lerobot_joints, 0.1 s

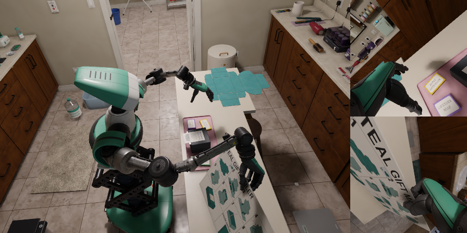R joints 113 37 -83 54 65 -103 -25, 604 -396 1122, -33 -65 -68, 77 23 -59, 0, tips 16 39 124, 21 52 125, 4 51 125, -13 49 123, -27 47 109. L joints 69 61 -37 125 63 -97 48, 477 225 1061, 0 0 -100, -100 0 0, 96, tips 15 12 123, 21 -106 124, 4 -106 125, -12 -107 122, -28 -104 102. Torso joints 231. Base. Camera 411 -906 2007, -7 73 -68, 100 1 -8
{"right_j1.pos": 112.7, "right_j2.pos": 36.7, "right_j3.pos": -83.4, "right_j4.pos": 54.0, "right_j5.pos": 64.7, "right_j6.pos": -103.4, "right_j7.pos": -25.1, "right_grip.pos": 0, "right_thumb_x.pos": 15.5, "right_thumb_y.pos": 39.4, "right_thumb_z.pos": 124.1, "right_index_x.pos": 20.7, "right_index_y.pos": 51.5, "right_index_z.pos": 125.4, "right_middle_x.pos": 4.2, "right_middle_y.pos": 51.0, "right_middle_z.pos": 125.2, "right_ring_x.pos": -13.0, "right_ring_y.pos": 49.1, "right_ring_z.pos": 122.5, "right_little_x.pos": -27.1, "right_little_y.pos": 47.4, "right_little_z.pos": 108.8, "left_j1.pos": 68.6, "left_j2.pos": 60.7, "left_j3.pos": -36.8, "left_j4.pos": 125.0, "left_j5.pos": 62.6, "left_j6.pos": -97.4, "left_j7.pos": 48.3, "left_grip.pos": 100, "left_thumb_x.pos": 15.1, "left_thumb_y.pos": 12.0, "left_thumb_z.pos": 123.1, "left_index_x.pos": 21.1, "left_index_y.pos": -105.7, "left_index_z.pos": 124.2, "left_middle_x.pos": 4.0, "left_middle_y.pos": -106.2, "left_middle_z.pos": 125.3, "left_ring_x.pos": -12.5, "left_ring_y.pos": -106.9, "left_ring_z.pos": 121.5, "left_little_x.pos": -28.1, "left_little_y.pos": -104.4, "left_little_z.pos": 102.2, "t1.pos": 230.7, "forward.pos": 0.0, "left.pos": 0.0, "turn_left.pos": 0.0}

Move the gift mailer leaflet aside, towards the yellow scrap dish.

{"right_j1.pos": 112.5, "right_j2.pos": 36.7, "right_j3.pos": -83.4, "right_j4.pos": 54.0, "right_j5.pos": 64.7, "right_j6.pos": -103.4, "right_j7.pos": -25.1, "right_grip.pos": 0, "right_thumb_x.pos": 17.8, "right_thumb_y.pos": 73.7, "right_thumb_z.pos": 106.0, "right_index_x.pos": 18.8, "right_index_y.pos": 26.9, "right_index_z.pos": 111.6, "right_middle_x.pos": 4.5, "right_middle_y.pos": 45.9, "right_middle_z.pos": 122.8, "right_ring_x.pos": -12.5, "right_ring_y.pos": 46.8, "right_ring_z.pos": 121.6, "right_little_x.pos": -26.9, "right_little_y.pos": 47.1, "right_little_z.pos": 108.7, "left_j1.pos": 68.6, "left_j2.pos": 60.8, "left_j3.pos": -36.7, "left_j4.pos": 125.1, "left_j5.pos": 62.6, "left_j6.pos": -97.3, "left_j7.pos": 48.3, "left_grip.pos": 100, "left_thumb_x.pos": 15.1, "left_thumb_y.pos": 12.0, "left_thumb_z.pos": 123.1, "left_index_x.pos": 21.1, "left_index_y.pos": -105.7, "left_index_z.pos": 124.2, "left_middle_x.pos": 4.0, "left_middle_y.pos": -106.2, "left_middle_z.pos": 125.3, "left_ring_x.pos": -12.5, "left_ring_y.pos": -106.9, "left_ring_z.pos": 121.5, "left_little_x.pos": -28.1, "left_little_y.pos": -104.4, "left_little_z.pos": 102.2, "t1.pos": 230.8, "forward.pos": 0.0, "left.pos": 0.0, "turn_left.pos": 0.0}
